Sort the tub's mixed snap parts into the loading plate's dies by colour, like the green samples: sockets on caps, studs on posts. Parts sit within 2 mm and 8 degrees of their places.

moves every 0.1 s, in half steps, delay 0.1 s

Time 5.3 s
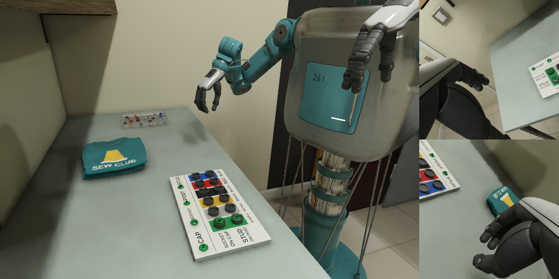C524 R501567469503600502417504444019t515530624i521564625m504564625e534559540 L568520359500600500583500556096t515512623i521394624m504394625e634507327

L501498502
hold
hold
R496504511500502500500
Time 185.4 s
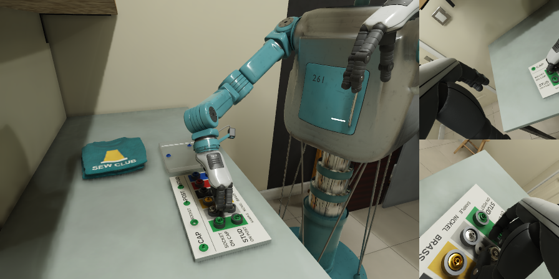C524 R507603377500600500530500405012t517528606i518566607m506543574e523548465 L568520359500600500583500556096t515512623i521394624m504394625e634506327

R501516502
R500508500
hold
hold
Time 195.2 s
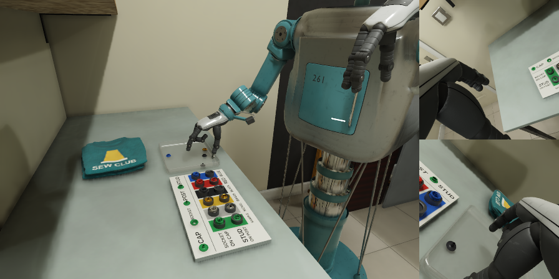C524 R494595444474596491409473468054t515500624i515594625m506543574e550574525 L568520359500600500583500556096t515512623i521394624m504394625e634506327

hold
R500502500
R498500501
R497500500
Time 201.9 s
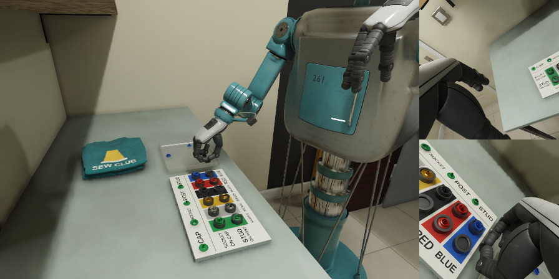C524 R500596418497600499412497453000t517537606i519552609m507544569e540573495 L568520359500600500583500556096t515512623i521394624m504394625e634506327

R527500409498472501500e459468456
R523504426499474498500e463470466
R518514445499474498500e478482476
R509520467499474498500
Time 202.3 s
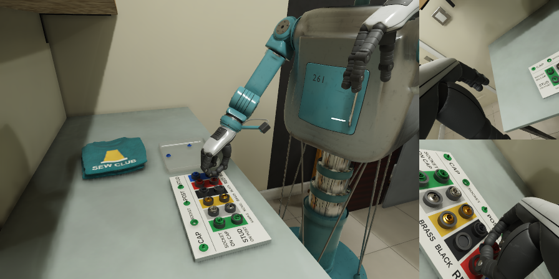C524 R505596400497600498422497437000t517537607i519552609m507543569e533568487 L568520359500600500583500556096t515512623i521394624m504394625e634506327

R504518486497476500500
R500514497498484501500
hold
hold
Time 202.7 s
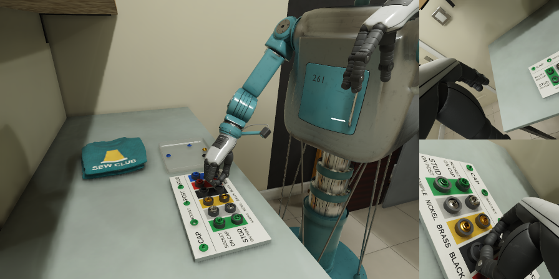C524 R506600397497600497432496427000t517537607i519552609m507543569e532567488 L568520359500600500583500556096t515512623i521394624m504394625e634506327

hold
R503506500
R503510500
R502512499
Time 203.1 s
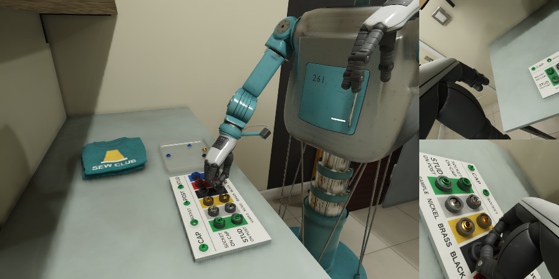C524 R507601397497600497432496427000t517537607i519552609m507543569e532568488 L568520359500600500583500556096t515512623i521394624m504394625e634506327

R502510499
R500506500
R500502500
hold
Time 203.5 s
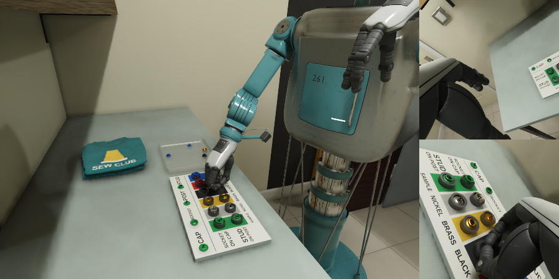C524 R507602397497600497432496427000t517537606i519552609m507543569e533568488 L568520359500600500583500556096t515512623i521394624m504394625e634506327

hold
Rt500501500i500498499
Rt500499500i500499500
R500500500i500501500
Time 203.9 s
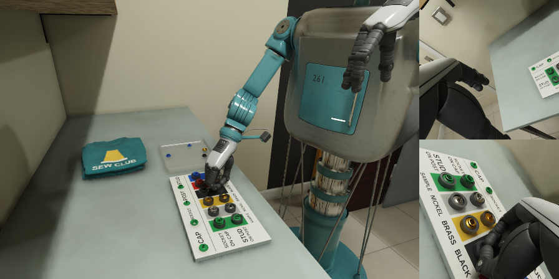C524 R507602397497600497432496427000t517537607i519552609m507543569e533568488 L568520359500600500583500556096t515512623i521394624m504394625e634506327

Rt500498500i500502500
Rt500497500i500503500
Rt500495500i499508500m500500501
Ri499507499m500500502
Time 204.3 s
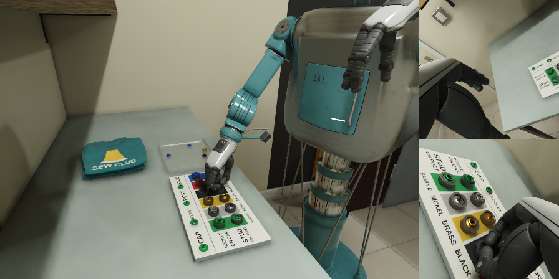C524 R507602397497600497432496427000t517534606i519555609m507543569e533568488 L568520359500600500583500556096t515512623i521394624m504394625e634506327

Rt500499500m500499503
Rm500499503
Rm500500502
R500494503m500501502
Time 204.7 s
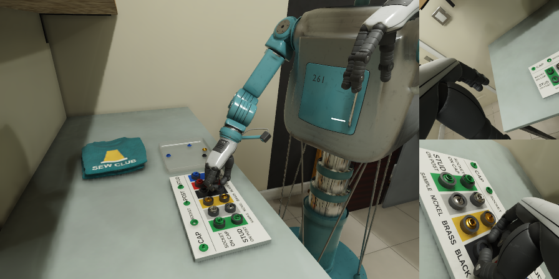C524 R507602397497600497432496427004t517532606i518561608m507543572e533568488 L568520359500600500583500556096t515512623i521394624m504394625e634506327

R498484507
R492480525500502500500t501501500
R481482553502504499500
R472488581502506499500
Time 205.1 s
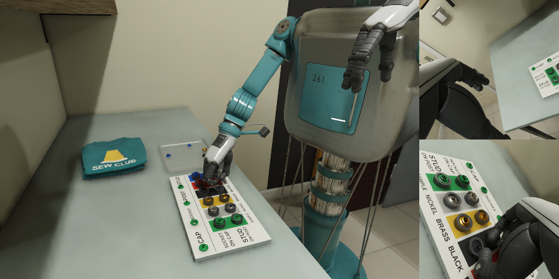C524 R505599403497600497431496428004t518533606i518561608m507543574e531568493 L568520359500600500583500556096t515512623i521394624m504394625e634506327

R467494596500506500500
R464498603500508500500
R464500606500508500500e492486599
R464500606500508500500e493478597
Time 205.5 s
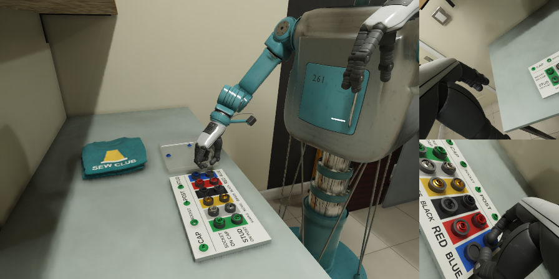C524 R498598424497600497427496432004t518533606i518561608m507543574e530567512 L568520359500600500583500556096t515512623i521394624m504394625e634507327

R463498604502508499500e498472597
R464498603502510499500e502466593
R466500604500510500500
R464500606500510500500
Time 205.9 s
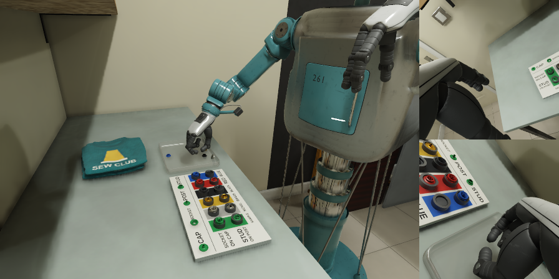C524 R490598446497600497423496436004t518533606i518561608m507543574e530560532 L568520359500600500583500556096t515512623i521394624m504394625e634506327

R463498604500508500500
R466498599502508499500
R468500592502508499500
R473504578500508500500
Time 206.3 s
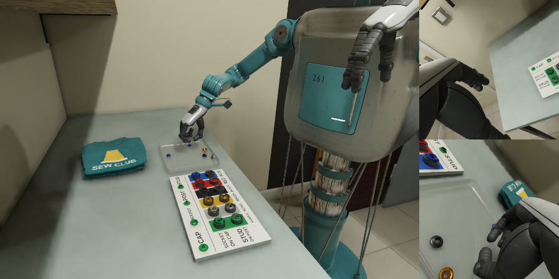C524 R483597467498600498419497441004t518533606i518561608m507543574e532548550 L568520359500600500583500556096t515512623i521394624m504394625e634506327

R477510562500508500500
R486514540500508500500
R494516518500508500500
R499514506
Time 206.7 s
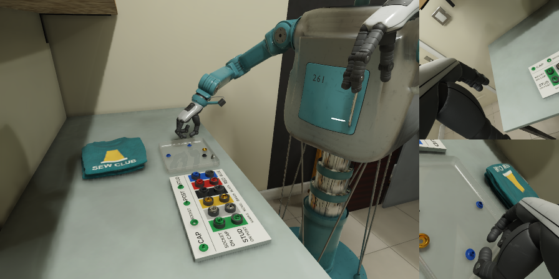C524 R480600476498600497416496446004t518533606i518561608m507543574e534543555 L568520359500600500583500556096t515512623i521394624m504394625e634506327

hold
hold
hold
R502514493
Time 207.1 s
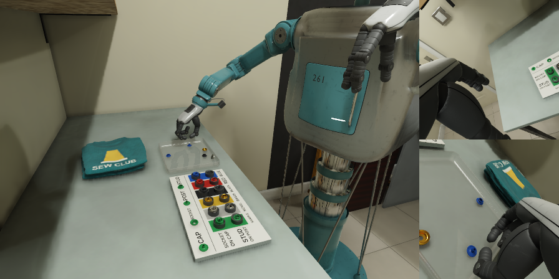C524 R480601476497600498416496446004t518533606i518561608m507543574e535544555 L568520359500600500583500556096t515512623i521394624m504394625e634506327

R505526491
R505530491
R502524496501502502500
R502514499
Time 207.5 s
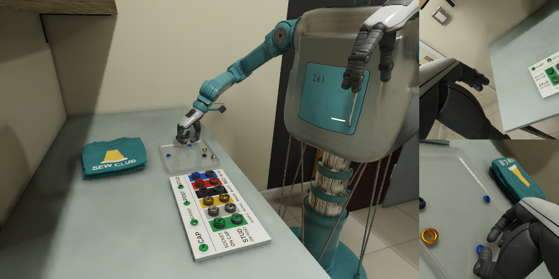C524 R480606474497600498416496447004t518533606i518561608m507543574e536548553 L568520359500600500583500556096t515512623i521394624m504394625e634506327

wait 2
R500500500
Rt500502500i501497500
Rt500504500i501495500
Ri501495500
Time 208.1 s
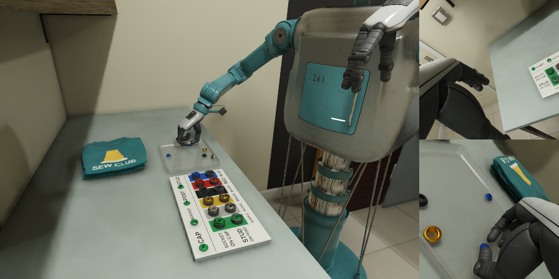C524 R481607474497600498415496447002t518534606i519559608m507543574e536549552 L568520359500600500583500556096t515512623i521394624m504394625e634506327

Ri500495500
Rt500502500i500495500
Ri500495500
Rt499502500
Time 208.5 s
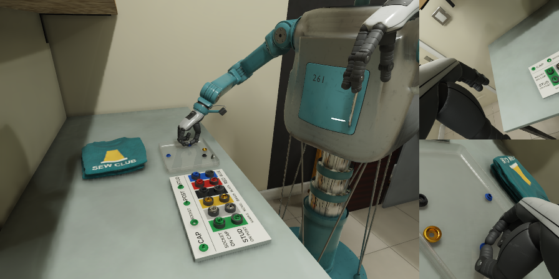C524 R480607474497600498415496447000t518538607i519553608m507543574e536549552 L568520359500600500583500556096t515512623i521394624m504394625e634506327

Rt500500499i501498499
R500500500t500501498i501498498m500500498
R500488500t501503498i501496497m500500497
R502474496t500503499m500500497
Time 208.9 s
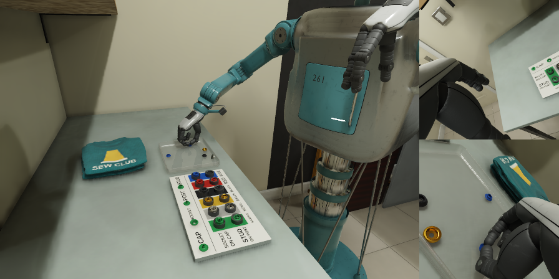C524 R481606474497600498415496447000t518537606i520552608m507544573e536548553 L568520359500600500583500556096t515512623i521394624m504394625e634506327

R509460473500498500500i500497499m500500497
R518456445500496500500
R528470416500494500500
R534486398499492498500
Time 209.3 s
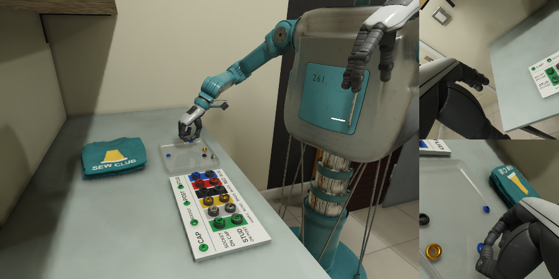C524 R483598467497600498416496445000t517537607i519552608m507544569e533552547 L568520359500600500583500556096t515512623i521394624m504394625e634506327

R537494389499492498500
R537496389500492500500
R538498390500492500500
R538498393500492500500
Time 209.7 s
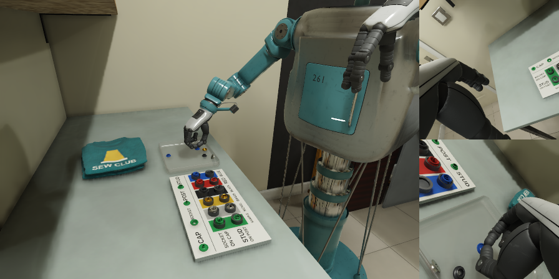C524 R491597444497600498419497441000t517537607i519552608m507544569e531563526 L568520359500600500583500556096t515512623i521394624m504394625e634506327

R534496398500492500500
R532498408500492500500e492514417
R525504426500492500500
R519510444500492500500
